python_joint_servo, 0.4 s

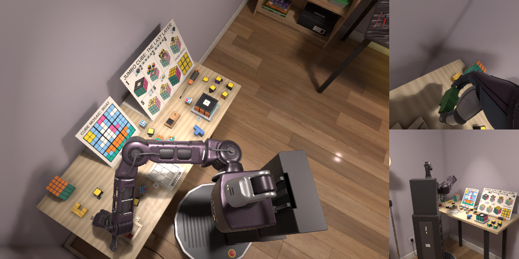R joints 102 10 -124 95 62 -71 119, 541 -4 84, 0 0 -100, 92 -39 0, 53, tips 13 6 105, 20 72 105, 5 72 105, -8 36 47, -18 35 43. Torso joints 621. Base. Camera 283 111 1239, -12 -39 -91, -99 11 8
arm.servo_j([1.774, 0.173, -2.165, 1.663, 1.077, -1.239, 2.076])
arm.gripper.move(0.053)
arm.move_thumb(0.013, 0.006, 0.105)
arm.move_index(0.020, 0.072, 0.105)
arm.move_middle(0.005, 0.072, 0.105)
arm.move_ring(-0.008, 0.036, 0.047)
arm.move_little(-0.018, 0.035, 0.043)
torso.move(0.621)
base.move(0.000, 0.000, 0.000)

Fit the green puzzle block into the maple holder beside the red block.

arm.servo_j([1.838, 0.340, -2.208, 1.860, 0.887, -0.912, 1.705])
arm.gripper.move(0.039)
arm.move_thumb(0.014, 0.024, 0.103)
arm.move_index(0.020, 0.062, 0.104)
arm.move_middle(0.005, 0.063, 0.103)
arm.move_ring(-0.008, 0.035, 0.047)
arm.move_little(-0.018, 0.034, 0.043)
